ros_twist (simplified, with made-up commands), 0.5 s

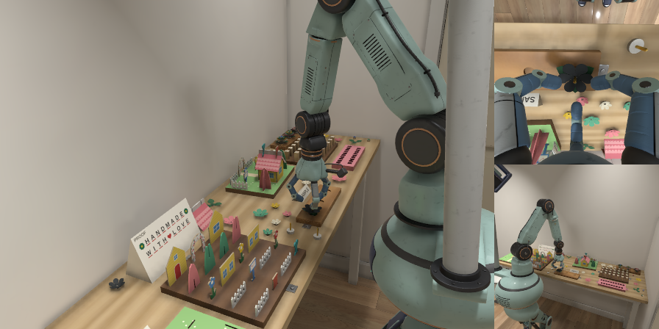R 287 -136 53, 1 0 -100, 48 88 0, 45, tips 0 -31 133, 26 15 132, -26 15 132. Base. Camera -28 827 616, 44 -81 -39, -89 -46 -5

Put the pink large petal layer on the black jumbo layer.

twist: {linear: {x: 0.151, y: 0.085, z: 0.013}, angular: {x: -0.01, y: 0.00, z: 0.37}}
gripper: {position: 0.042}
thumb: {thumb_x: 0.000, thumb_y: 0.006, thumb_z: -0.003}
index: {index_x: -0.001, index_y: -0.003, index_z: 0.000}
middle: {middle_x: 0.000, middle_y: -0.001, middle_z: -0.001}
cmd_vel: {linear: {x: 0.000, y: 0.000}, angular: {z: 0.000}}
